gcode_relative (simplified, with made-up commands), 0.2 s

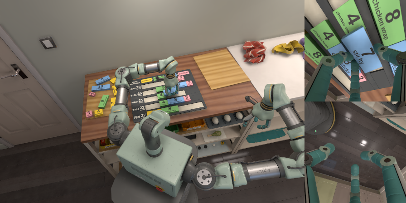R 429 -357 165, 0 0 -100, 56 -83 0, 48, tips 0 -54 147, 18 11 147, -19 10 147. L 513 157 62, -7 -5 -100, 75 65 -8, 32, tips 0 48 146, 9 -7 146, -11 -7 147. Base. Camera -220 -212 1041, 50 36 -79, 48 -87 -10

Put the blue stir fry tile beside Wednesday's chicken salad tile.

T1 G91 G1 X0.0 Y0.0 Z0.0 A0.0 B0.0 C0.0 S48.3
T2 G91 G1 X4.0 Y-5.9 Z-0.8 A0.2 B-0.1 C-1.1 S16.4
